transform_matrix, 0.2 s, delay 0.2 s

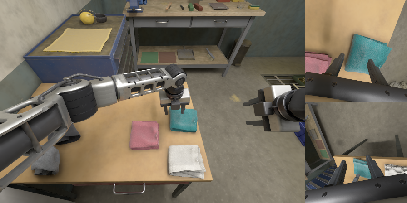R 376 -312 997, 50 0 -87, -87 -1 -50, 50. L 481 -96 868, 7 -12 -99, 0 -99 12, 60. Base. Head 0 49. Camera 118 0 1348, 66 0 -75, 0 -100 0
right matrix: 0.013 -0.866 0.501 0.376 -1.000 -0.014 0.000 -0.312 0.007 -0.501 -0.866 0.997; gripper: 0.050
left matrix: 0.998 0.005 0.065 0.481 0.013 -0.992 -0.122 -0.096 0.064 0.123 -0.990 0.868; gripper: 0.060
base: 0.000 0.000 0.000
head: -0.001 0.851

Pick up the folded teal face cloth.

right matrix: 0.013 -0.865 0.501 0.376 -1.000 -0.014 0.000 -0.312 0.007 -0.501 -0.866 0.997
left matrix: 0.998 -0.007 0.066 0.480 0.002 -0.992 -0.128 -0.097 0.066 0.128 -0.990 0.856
head: -0.003 0.853
